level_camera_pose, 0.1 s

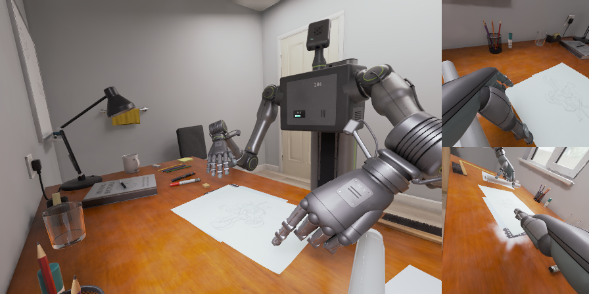R 13 280 860, 14 98 -17, -14 -15 -98, 32, tips 66 124 89, 31 167 120, 5 180 125, -21 172 116, -47 143 105. L 153 244 380, -19 80 57, 88 -11 45, 83, tips 18 13 147, 18 -124 148, 7 -52 88, -12 -48 78, -25 -47 71. Camera 1057, -1 18 98, 100 7 0
R503570465514598483486485402032t500500500i500500500m500500500r500500500l500500500 L538561345481580557588489545083t500500500i500500500m500500500r500500500l500500500

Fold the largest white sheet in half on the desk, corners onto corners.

R511576468520595475497475403032i500503496m500504495l499503496 L536564343477578558588490547083i500500501
